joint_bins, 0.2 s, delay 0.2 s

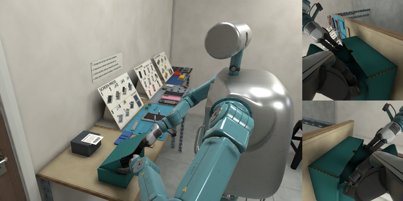R joints 49 34 -84 122 -5 -50 -8, 437 -7 93, 83 0 -56, -2 100 -2, 0, tips 16 36 123, 20 48 124, 5 50 122. L joints 35 66 -67 127 5 -22 -17, 437 179 93, 83 0 -56, 2 100 3, 0, tips 15 -35 124, 18 -48 124, 5 -50 122. Torso joints 342. Base. Camera 109 790 702, 29 -87 -39, -95 -33 3

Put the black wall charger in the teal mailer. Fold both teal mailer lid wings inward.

128 128 128 128 128 128 128 0 128 128 128 128 128 128 128 128 128 125 132 130 134 128 125 132 14 129 130 128 128 126 128 128 127 129 128 128 128 128
